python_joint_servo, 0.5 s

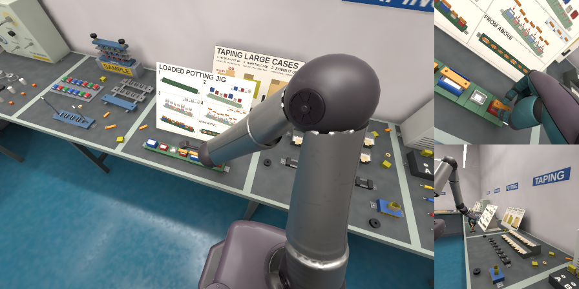R joints -35 33 24 121 96 -38 -54, 358 303 62, -7 0 -100, 100 1 -7, 1, tips 15 35 125, 16 59 126, 7 44 71, -10 41 63, -21 39 57. Torso joints 719. Base. Head 20 57. Camera 8 179 741, 52 18 -84, 34 -94 0
arm.servo_j([-0.606, 0.580, 0.416, 2.105, 1.669, -0.671, -0.934])
arm.gripper.move(0.001)
arm.move_thumb(0.015, 0.035, 0.125)
arm.move_index(0.016, 0.059, 0.126)
arm.move_middle(0.007, 0.044, 0.071)
arm.move_ring(-0.010, 0.041, 0.063)
arm.move_little(-0.021, 0.039, 0.057)
torso.move(0.719)
base.move(0.000, 0.000, 0.000)
head.move(0.345, 0.990)

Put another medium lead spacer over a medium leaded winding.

arm.servo_j([-0.608, 0.590, 0.409, 2.108, 1.648, -0.667, -0.913])
arm.gripper.move(0.000)
arm.move_thumb(0.016, 0.040, 0.124)
arm.move_index(0.016, 0.054, 0.124)
arm.move_middle(0.006, 0.044, 0.072)
head.move(0.343, 0.990)
